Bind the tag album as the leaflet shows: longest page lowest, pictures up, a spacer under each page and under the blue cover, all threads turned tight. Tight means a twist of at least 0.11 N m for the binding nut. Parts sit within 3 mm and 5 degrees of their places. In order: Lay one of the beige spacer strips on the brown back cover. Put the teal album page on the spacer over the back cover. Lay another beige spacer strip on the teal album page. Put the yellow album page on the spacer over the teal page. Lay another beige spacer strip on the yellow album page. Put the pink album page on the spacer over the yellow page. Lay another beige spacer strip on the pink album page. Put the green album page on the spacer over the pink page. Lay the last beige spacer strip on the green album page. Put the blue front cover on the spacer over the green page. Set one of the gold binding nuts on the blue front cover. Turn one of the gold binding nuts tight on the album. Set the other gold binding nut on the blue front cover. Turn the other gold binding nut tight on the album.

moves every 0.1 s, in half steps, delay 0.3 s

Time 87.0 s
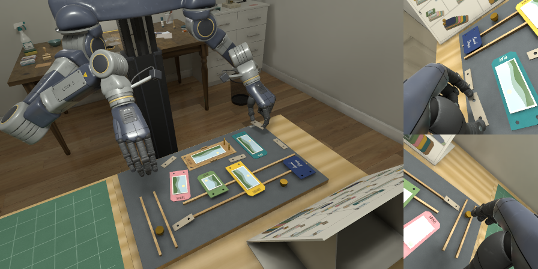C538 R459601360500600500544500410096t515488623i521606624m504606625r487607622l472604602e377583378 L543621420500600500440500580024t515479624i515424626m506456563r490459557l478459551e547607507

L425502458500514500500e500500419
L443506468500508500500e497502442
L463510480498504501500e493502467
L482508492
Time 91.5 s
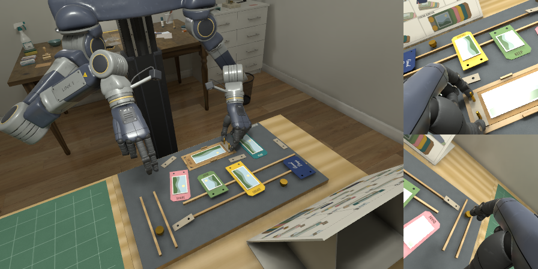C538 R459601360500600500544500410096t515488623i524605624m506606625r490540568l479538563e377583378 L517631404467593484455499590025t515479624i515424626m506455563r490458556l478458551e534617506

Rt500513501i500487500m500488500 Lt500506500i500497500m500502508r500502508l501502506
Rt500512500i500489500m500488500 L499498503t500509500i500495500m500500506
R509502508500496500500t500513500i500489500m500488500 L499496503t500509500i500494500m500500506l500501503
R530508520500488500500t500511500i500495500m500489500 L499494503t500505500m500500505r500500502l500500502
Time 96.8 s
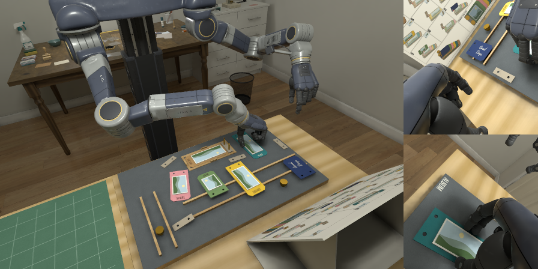C538 R537633406500600499590500544042t515518625i524574626m506575626r490540566l479539560e438586383 L577610425500600500498500600036t515488624i515419625m506456575r490460566l479461560e557590518

Rt501514498i499495499m500494498r500500497l500500498
Rt501517497i499492498m500492497l501500497
Rr500500497l501500497
Rr500500497
Rr500500497l500500497
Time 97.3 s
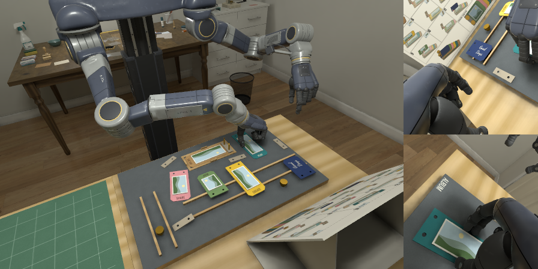C538 R537633406501600499590500544041t515517625i524572626m506575626r490540565l479539558e437586383 L577610425500600500498500600036t515488624i515419625m506456575r490460566l479461560e557590518

Rr500500497
hold
R496500500r500501497l500501498
R495488499
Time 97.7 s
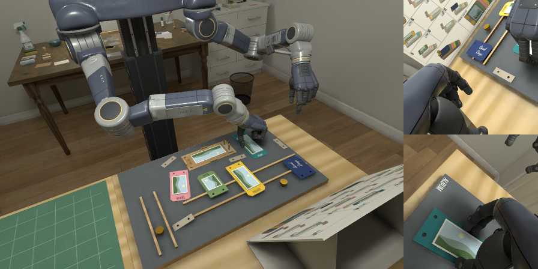C538 R537633406500600499590500544041t515517625i524572625m506575625r490540561l479539555e438586383 L577610425500600500498500600036t515488624i515419625m506456575r490460566l479461560e557590518

R493472500500502500500
R485456497502518499500r499501498l500501499e486480483
R475448496500534500500
R466456492500548500500
R459470489500556500500r500502499l500501499
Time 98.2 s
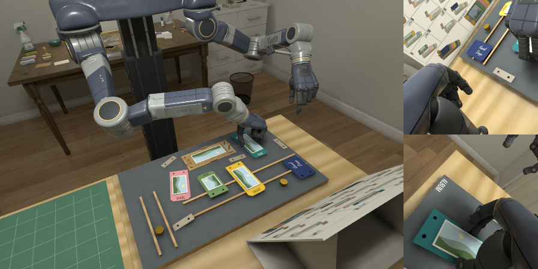C538 R536630406500600499590500544041t514517625i524572625m507575625r490541558l479540552e437585382 L577610425500600500498500600036t515488624i515418625m506456575r490460566l479461560e557590518

R456484488500558500500
R457492490501558502500
R457496490501560502500e485506497
R459498489500560500500e493506500
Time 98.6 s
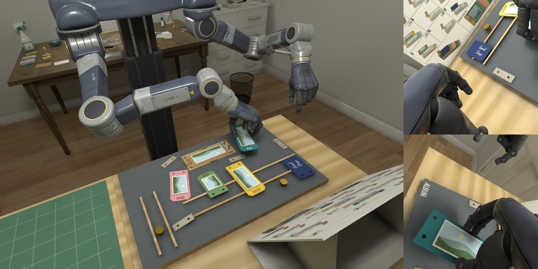C538 R529621404500600499599500511041t514517625i524572625m507575625r490542556l478541551e430582377 L577610425500600500498500600036t515488624i515419625m506456575r490460566l479461560e557590518

R459500489500560500500e498510504
R457500490501558502500e504512507
R456498488499558503500e509510508
R455500489499560503500e512510509
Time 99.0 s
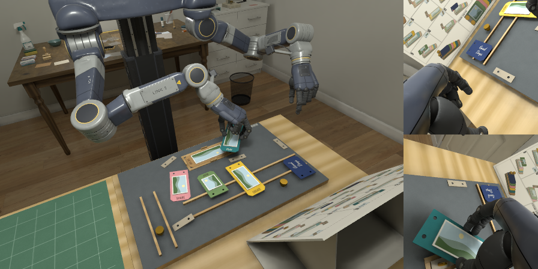C538 R521620401500600500594500467041t514517625i524572625m507575625r490543556l478542551e425584376 L577610425500600500498500600036t515488624i515419625m506456575r490460566l479461560e557590518

R452502488501560502500e510514510
R448506486501556502500e505516509
R454508487499540503500
R463512491499522503500
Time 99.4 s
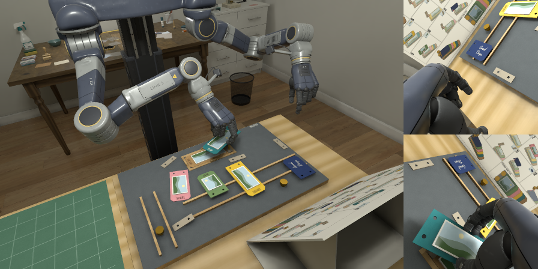C538 R511620398500600500571500429041t514517625i524572625m507575625r490543556l478542551e426586378 L577610425500600500498500600036t515488624i515419625m506456575r490460566l479461560e557590518

R479510496500510500500
hold
R498500504499500503500
hold
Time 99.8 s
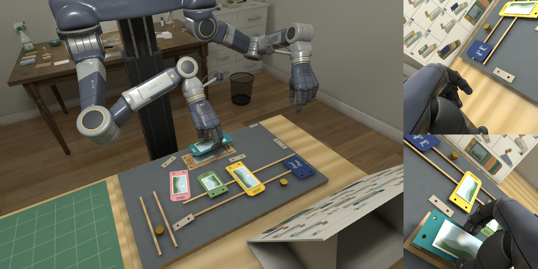C538 R502622396500600500546500411041t514517625i524572625m507575625r490543556l478542551e425590379 L577610425500600500498500600036t515488624i515418625m506456575r490460566l479461560e557590518

hold
R501502497500504500500
R504504495500506500500
R503504498500504500500
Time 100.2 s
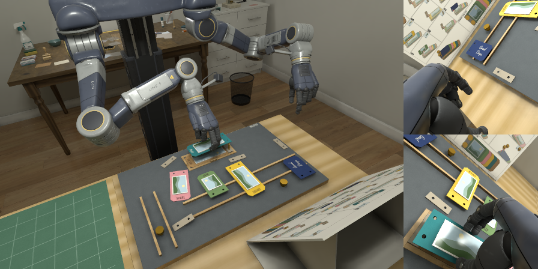C538 R501622396500600500545500410041t514517625i524572625m507575625r490543556l478542551e425590380 L577610425500600500498500600036t515488624i515418625m506456575r490460566l479461560e557590518

R500506500
R498508501
R496510500
R496512500
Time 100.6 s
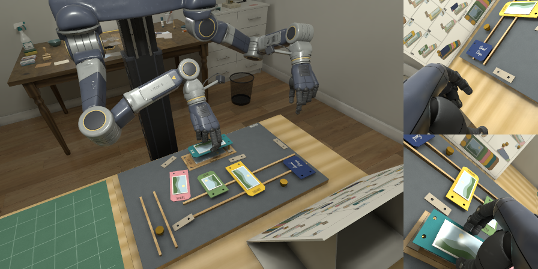C538 R502623395499600500542500409041t514517625i524572625m507575625r490543556l478542551e426590380 L577610425500600500498500600036t515488624i515419625m506456575r490460566l479461560e557590518

R498514501
R498518501
R498522501
R498518501
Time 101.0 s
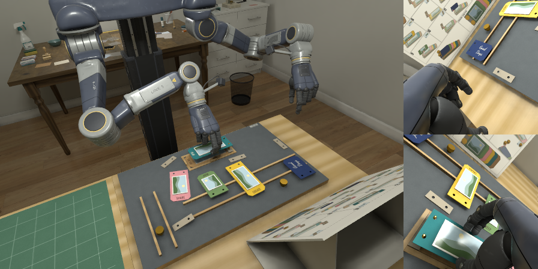C538 R502625395499600500542500409041t514517625i524572625m507575625r490543556l478542551e425592381 L577610425500600500498500600036t515488624i515419625m506456575r490460566l479461560e557590518

R497512499
R497506499
hold
hold
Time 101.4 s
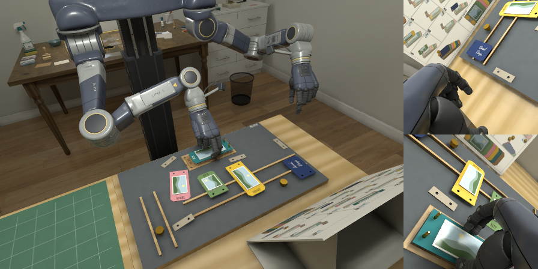C538 R502630395499600500542500409041t514517625i524572625m507575625r490543556l478542551e424594381 L577610425500600500498500600036t515488624i515419625m506456575r490460566l479461560e557590518

R497500502i499493499m499492498 L487508485500492500500
Rt502511498i499497499m499495498r500499502l500499501 L475520468500482500500t500495500i500505500m500500499r500500499l500500499
Rt502502499i500504500m500502499r500499504l501498505 L463532452499470498500t500498500i500502500r499500500l500501500
R498498501t501495500i500509500m500506500r500497507l500499505 L453538439499460498500t500495500i500504500r500500499
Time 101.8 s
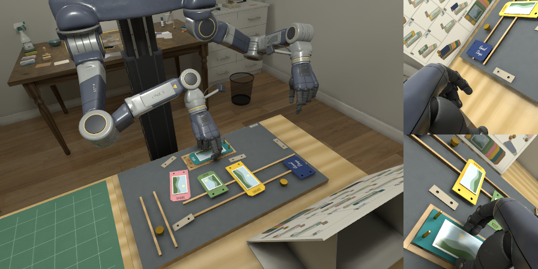C538 R502631395499600500542500409041t514517625i524572625m507575625r490543556l478542551e424594382 L577610425500600500498500600036t515488624i515418625m506456575r490460566l479461560e557590518

R498494501t501494500i500509500m500506500r500498507l501499507 L451542436499456498500t500501500i500499500r500500501
R498490501i500506500r500499505e502492496 L456542440499458498500t500501500m500500501
R498476501i500502500r500500502l501499503e505484493 L465536455499472498500
R493462500r500500502e504482491 L477528472500486500500l500499500
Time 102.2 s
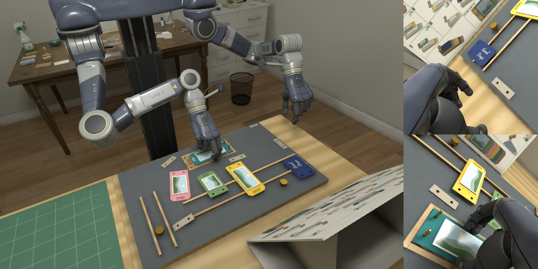C538 R502631395499600500542500409043t515518624i524576625m506577625r490541560l478540555e424594382 L570617415500600500477500597031t515485624i515422625m506456574r490460566l479461559e557595512

R472460491499496498500r500500501e478488485 L489516488
R445466481499490498500e441494478
R424468472502480499500e406494478
R413470469502470499500e382492483
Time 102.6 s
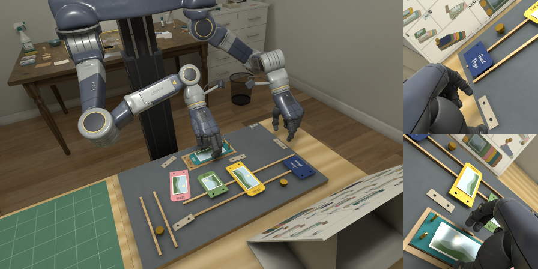C538 R502626395500600500542500409054t515512624i524582625m506582625r490540565l479539559e425592380 L563625405500600500457500590033t515486624i515421625m506456575r490460567l479461560e556600502

R409470467500466500500e367490493
R409470467500464500500e360488509
R410470468500466500500e362484524
R413472469500470500500e371484537
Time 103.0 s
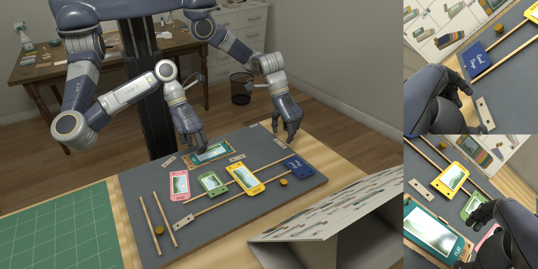C538 R487619389501600500555499416054t515512624i524582625m506582625r490540566l479539560e405590376 L563626404500600500456500590033t515486624i515421625m506456575r490460567l479461560e556600502

R427476473500480500500e398486540
R444482479500488500500
R471490489
hold
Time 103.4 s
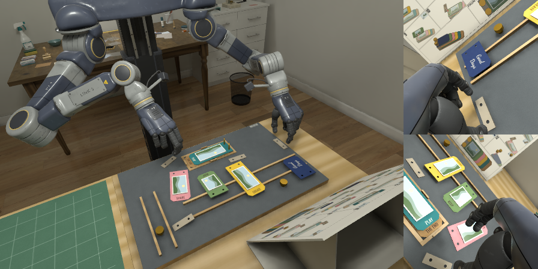C538 R468613382501600500574499433054t515512624i524582625m506582625r490540566l479539560e376587381 L563626404500600500456500590033t515486624i515421625m506456575r490460567l479461560e555600502

hold
R498500501
hold
hold
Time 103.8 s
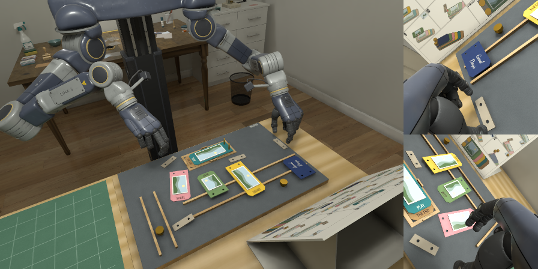C538 R460610379501600500578499437054t515512624i524582625m506582625r490540566l479539560e366586386 L563626404500600500456500590033t515486624i515421625m506456575r490460567l479461560e555600502

L498508501
L499518503
L499522503
L499520503
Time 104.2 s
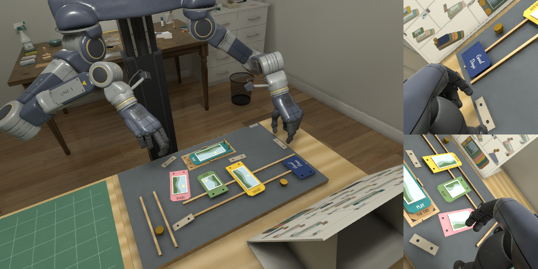C538 R460610379501600500577499437054t515512624i524582625m506582625r490540566l479539560e366586386 L563626404500600500456500590033t515486624i515421625m506456575r490460567l479461560e555600502

L498518501
L498512501
L499508503
L499506503
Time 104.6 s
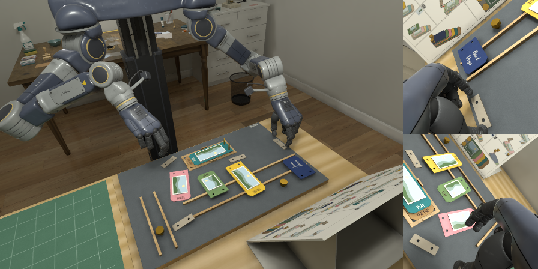C538 R460610379501600500577499437054t515512624i524582625m506582625r490540566l479539560e366586386 L563630404500600500456500590033t515486624i515421625m506456575r490460567l479461560e553602503

hold
hold
hold
Lt500495500i500505500
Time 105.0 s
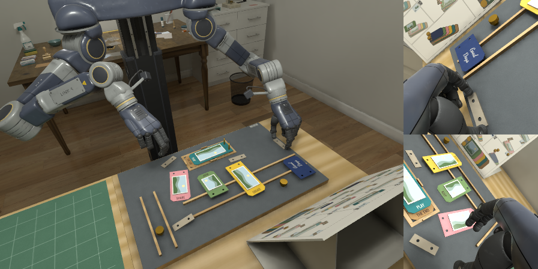C538 R460610379501600500577499437054t515512624i524582625m506582625r490540566l479539560e366586386 L563633404500600500456500590033t515486624i515421625m506456575r490460567l479461560e552603504

hold
Lt500495500i500505500
Lt500496500i500505500
Lt500496500i500505500
Lt500496500i500505500
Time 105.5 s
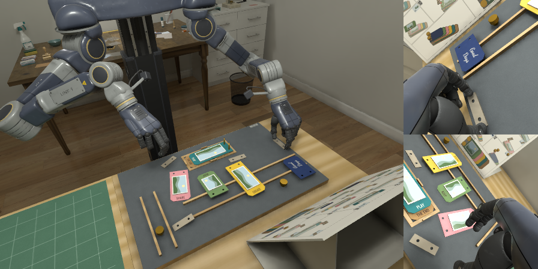C538 R460610379501600500577499437054t515512624i524582625m506582625r490540566l479539560e366586386 L563633404500600500456500590029t515483624i515423625m506456575r490460567l479461560e552603504

Lt500496500i500506500
Lt500498500i500504500r500500499
L499502503500500500500t501494499i501508499m500500498r500500498l500500499
Lt501489498i502512497m500500497r500500497l501500497
Li502513497m500500497r500500497
Li501513497m500500497r500500497l501499497
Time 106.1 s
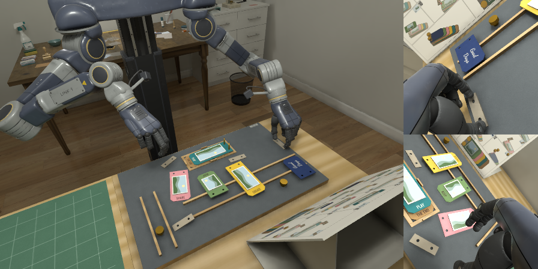C538 R460610379501600500577499437054t515512624i524582625m506582625r490540566l479539560e366586386 L563632404500600500456500590024t515480625i515425626m506456575r490460566l479461560e552603504

Lm500500497r500500497
Lm500500497r500500497l500500498
Lm500500497r500500497l500500498
L498494501
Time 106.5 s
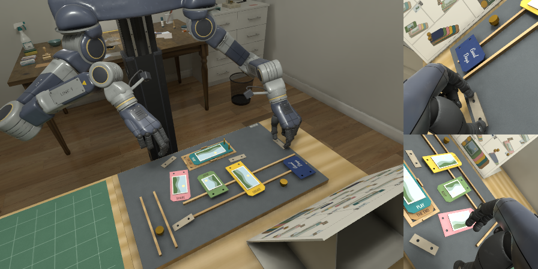C538 R460610379501600500577499437054t515512624i524582625m506582625r490540566l479539560e366586386 L563632404500600500456500590024t515480625i516425626m506456571r490460563l479461557e552603504

L497482502m500500497r500499497l500499498
L489462502e517484493
L479446500m500500497l500499498e524478486
L455448498e520484479
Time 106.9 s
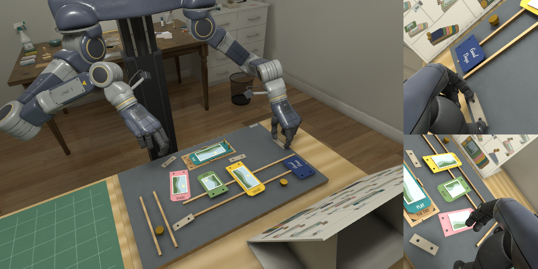C538 R460610379501600500577499437054t515512624i524582625m506582625r490540566l479539560e366586386 L563632404500600500456500590024t515480625i515426625m506456567r490460559l479460554e552603503

L429462497m500499498r500499499e511494471
L410476496e505504465
L401490497e499510459
L400498498r499499499e495512452
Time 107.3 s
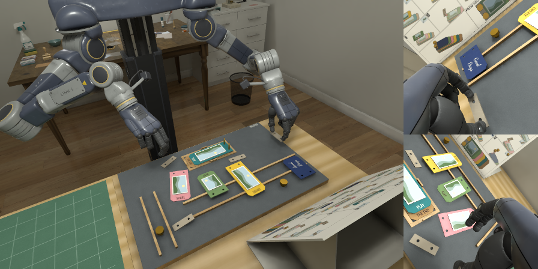C538 R460610379501600500577499437054t515512624i524582625m506582625r490540566l479539560e366586386 L557623404500600500456500590025t515481625i515426625m506456564r490459557l478459552e556600501

L401500497e494512446
L407502498e491510440
L416502498e489510441
L435504498e488508451
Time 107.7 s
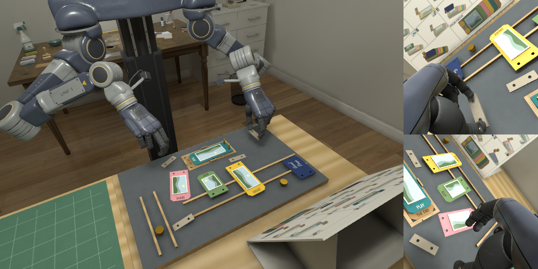C538 R460610379501600500577499437054t515512624i524582625m506582625r490540566l479539560e366586386 L537620403500600500456500590025t515481625i515426625m506455563r490458556l478459551e556601492

L453512499e489508469
L473512502
L489504502
R501498502
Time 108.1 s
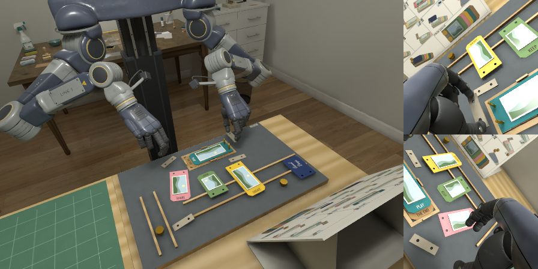C538 R460610379501600500577499437054t515512624i524582625m506582625r490540566l479539560e366586386 L519620402500600500456500590025t515481625i515426625m506455563r490458556l478458551e554604480

hold
hold
hold
hold
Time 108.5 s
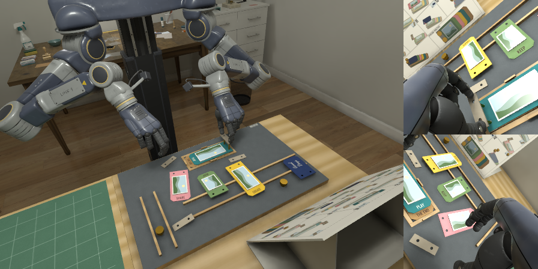C538 R460610379501600500577499437054t515512624i524582625m506582625r490540566l479539560e366586386 L515622402500600500456500590025t515481625i515426625m506455563r490458556l478458551e553604478

L501500502
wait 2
L499500503
hold
L499500503498500501500
L502500503497500506500
L502502503495500512500
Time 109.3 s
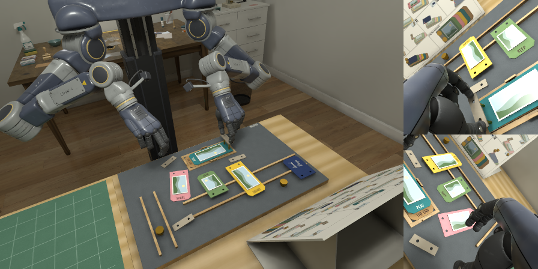C538 R460610379501600500577499437054t515512624i524582625m506582625r490540566l479539560e366586386 L516622402500600500456500590025t515481625i515426625m506455563r490458556l478458551e553604478

L501504502
L501506502
L501508502
L499510503
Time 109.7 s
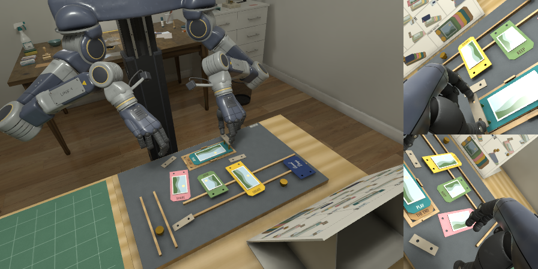C538 R460610379501600500577499437054t515512624i524582625m506582625r490540566l479539560e366586386 L516623403495600498456500590025t515481625i515426625m506455563r490458556l478458551e552606482

L499512503
L498516501
L498520501
L501522502
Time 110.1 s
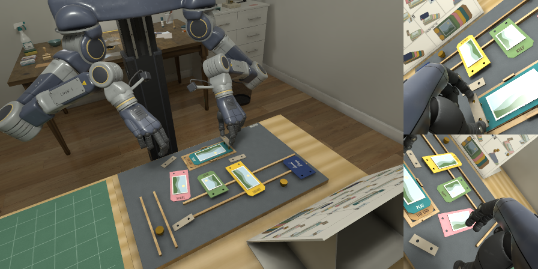C538 R460610379501600500577499437054t515512624i524582625m506582625r490540566l479539560e366586386 L516625403494600498456500590025t515481625i515426625m506455563r490458556l478458551e551607484

L501516502
L499510503
hold
hold
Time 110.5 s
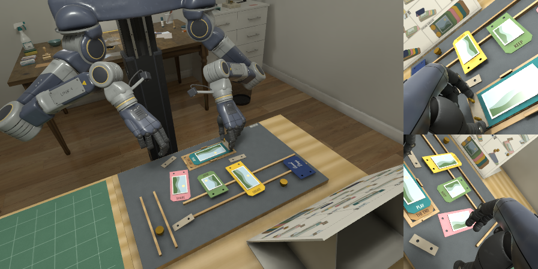C538 R460610379501600500577499437054t515512624i524582625m506582625r490540566l479539560e366586386 L516629403494600498456500590025t515481625i515426625m506455563r490458556l478458551e550608487

hold
R523504496500490500500t500505500i500495500m500495500 L500500500t500490498i501511498m500500501r500499500
R550508490500480500500 Lt500497499i500503499m500501505r501502502l500500502
R576514484500468500500t500505500i500495500m500495500 L501500502t500504500i500496500m500499507r500501505l501502504
R595518480500456500500t500504500i500495500m500496500 L499498503t500507500i500493500m500501509r500502509l501502505
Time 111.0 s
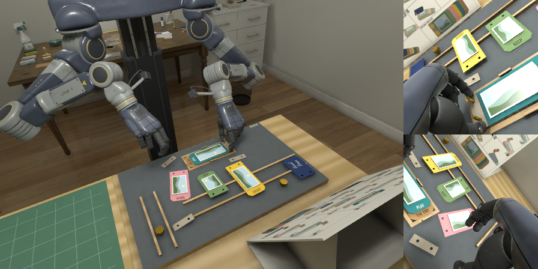C538 R460610379501600500577499437054t515512624i524582625m506582625r490540566l479539560e366586386 L516630403494600498456500590025t515481625i515426625m506455563r490458556l478458551e549609488

R602518476500448500500t500501500i500499500m500499500e572480461 L499494503t500508500i500492500m500501507l500501503
R603518475500442500500t500506499i500497499m500497499r500500499l500500499 L499490503t500504500i500496500m500501504l500500502
R603518478499438498500t500501500i500499500m500499500r500501500l500501500 L499478503l500500502
R603518478499438498500t500506499i500496499m500497499r500500499l500500499 L504464502
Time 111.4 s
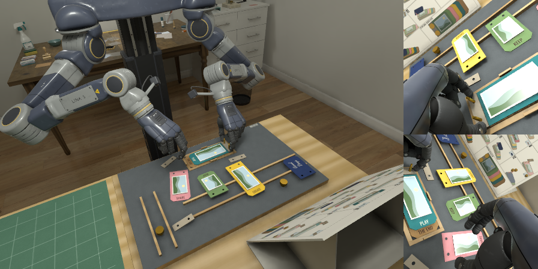C538 R476614375500600501590500457043t515518624i524575625m506576625r490540566l479539560e377585379 L516630403495600498456500590030t515484625i515423625m506456570r490459561l479460555e549609488

R603518475499438498500t500501500i500499500m500499500r500500501l500500501 L527458510500504500500l500500502e522480501
R603518475499440498500t500499500i500501500m500500501 L550460519500508500500e528474532
R598516478501450497500t500497501i500502501m500501501 L568462526500512500500l501500501e525472552
R589514481501458497500 L574464529501518497500e521470561
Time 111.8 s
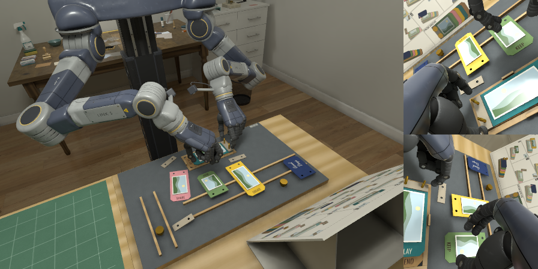C538 R499618370498600501600502501037t515521624i524573625m506573625r490540565l479539559e397580372 L516626403495600498456500590035t515488624i515419625m506457574r490460566l478460558e550608485

R573512486498470497500 L580462530501522497500
R556508489498482497500 L584460530501524497500
R530506492 L587458531501526497500
L587458531500528496500
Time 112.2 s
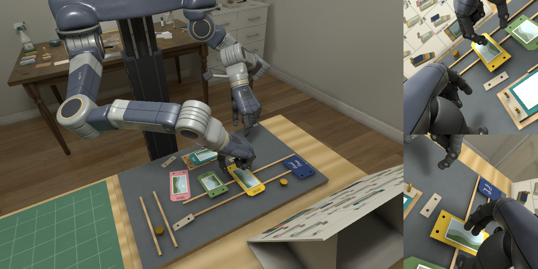C538 R520622365498600501592501539038t515520624i524574626m506573625r490540566l479539560e425576373 L530617407495600498465500594035t515488624i515419625m506457574r490460566l479460559e556601495

R497500499 L585458532500526496500
L582458531501524497500e514462529
L573464527501518497500e514464520
R498498501 L561472522501510497500
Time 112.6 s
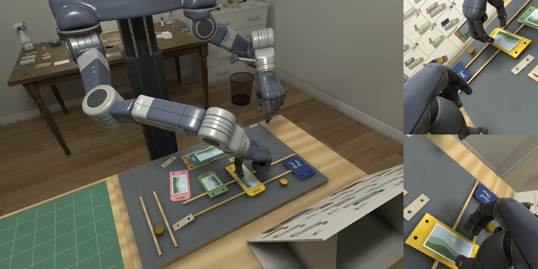C538 R529623363499600500588500547038t515520625i524574626m506573625r490540566l479539560e436574377 L550609414498600499484500599035t515488624i515419625m506457574r490460566l479460559e558594508

L536482514
L510492506500502500500
hold
hold
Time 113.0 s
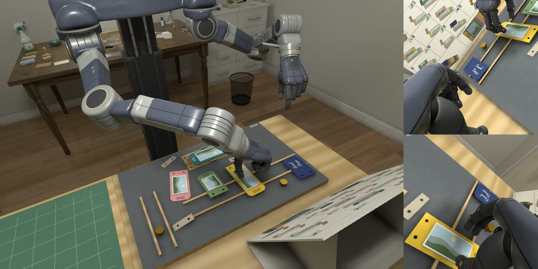C538 R529624363500600500589500546038t515520625i524574626m506573625r490540566l479539560e436574377 L567601420499600500497500600035t515488624i515419625m506457574r490460566l479460559e560587513

hold
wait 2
L496498500
hold
hold
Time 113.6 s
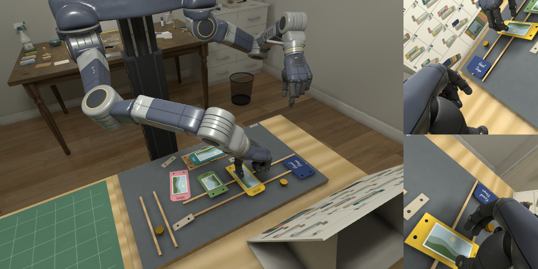C538 R529623363500600500589500546038t515520625i524574626m506573625r490540566l479539560e436574377 L568600420499600500498500600035t515488624i515419625m506457574r490460566l479460559e561587513

R496508500
R496520500
R496522500
R496518500499498498500
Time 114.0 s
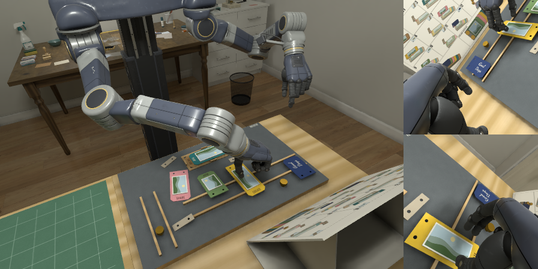C538 R529624363500600500589500546038t515520625i524574626m506574625r490540566l479539560e436574377 L568600420499600500498500600035t515488624i515419625m506457574r490460566l479460559e561587513

R496516500
R496514500
R498508501
R498504501
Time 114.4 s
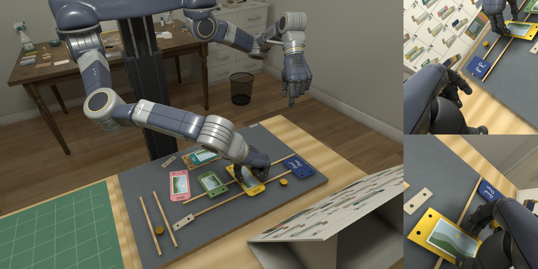C538 R528628363500600500588500547038t515520625i524574626m506573625r490540566l479539560e436576378 L568600420499600500498500600035t515488624i515419625m506457574r490460566l479460559e561587513

hold
hold
Rt500501500i500494500m500495500
hold
Ri500494500m500495500
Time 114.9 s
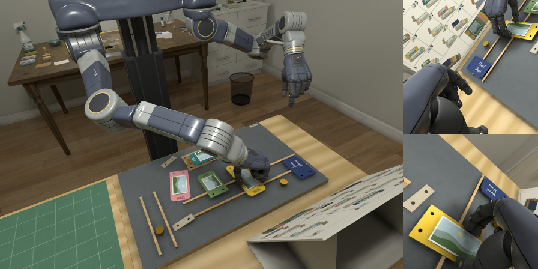C538 R528630362500600500588500547038t515520625i524574626m506573625r490540566l479539560e436577378 L568600420499600500498500600035t515488624i515419625m506457574r490460566l479460559e561587513

Rt500505499i500499499m500499499l500500499
Rt500510499i500497499m500498499r500500498l500500498
Rt501511498i500496499m500497499r500500497l501500497
Rt501510498m500496499r500500497
Rt501508498i499496499r500500497l501500497
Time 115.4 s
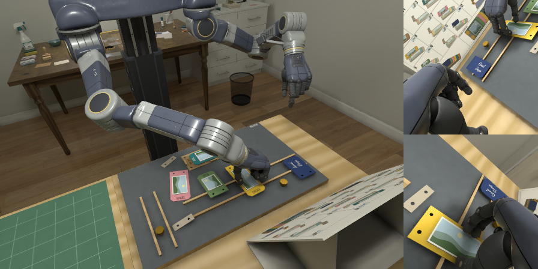C538 R528630362500600500588500547034t515520625i524569626m506569625r490540566l478539560e436577378 L568600420499600500498500600035t515488624i515419625m506457574r490460566l479460559e561587513

Rt501509498m500495498r500500497
Rt501511498i499496499r500500497l500500498
Rt501512497i499495499m500494498r500500497l500500498
R497494502
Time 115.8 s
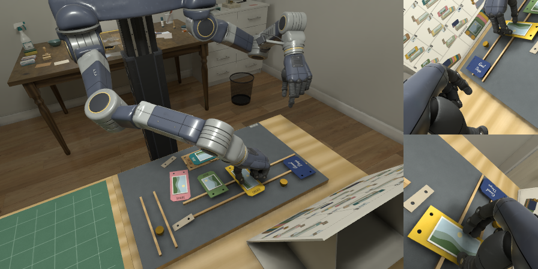C538 R528630362500600500588500547028t515524624i524567625m506569625r490540562l479539556e436577378 L568600420499600500498500600035t515488624i515419625m506457574r490460566l479460559e561587513

R495480503t501513497r500501498l500501498
R489462509498510501500
R478450522498528501500e443492473
R469456534500544500500r500501498l500501499e425494469
